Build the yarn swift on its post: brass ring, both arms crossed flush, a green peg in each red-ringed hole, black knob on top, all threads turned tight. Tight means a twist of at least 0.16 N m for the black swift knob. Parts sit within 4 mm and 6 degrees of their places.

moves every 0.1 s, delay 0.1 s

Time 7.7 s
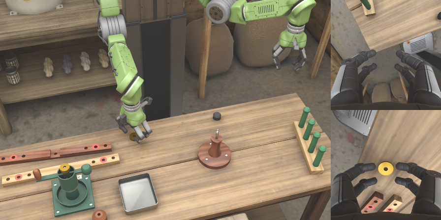C546 R471797504500600500571500430040t518472631i518528630m482528630r482472631e450730578 L614753554500600493401501514044t518530647i518470646m482470646r482530646e553719597

R500512501500500500500
hold
R499501501
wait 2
Rt500505500i500495500m500495500r500505500
hold
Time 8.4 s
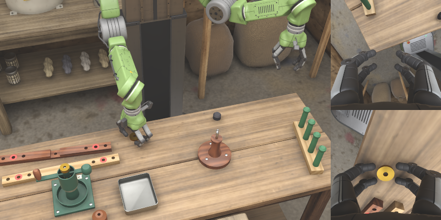C546 R471800504500600500571500430039t518473631i518528630m482528630r482472630e450730578 L614753554500600493401501514044t518530647i518470646m482470646r482530646e553719597

hold
Rt500502500i500495500m500495500r500505500
Ri500495500m500496500r500505500
Rt500502500m500496500
Rt500503500i500495500m500496500r500504500
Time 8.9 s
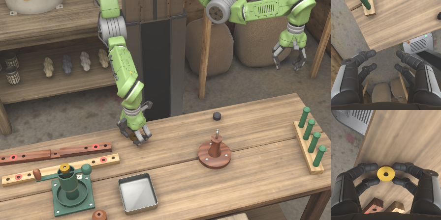C546 R471800504500600500571500430026t518478630i518520630m482521630r482480630e450730578 L614753554500600493401501514044t518530647i518470646m482470646r482530646e553719597

Rt500503500i500495500m500496500r500504500
Rt500504500m500496500r500504500
Rt500504500i500500501m500496500r500499500
Rt500504500i500501500m500501500
Rt500499500i500499500m500499500r500501500
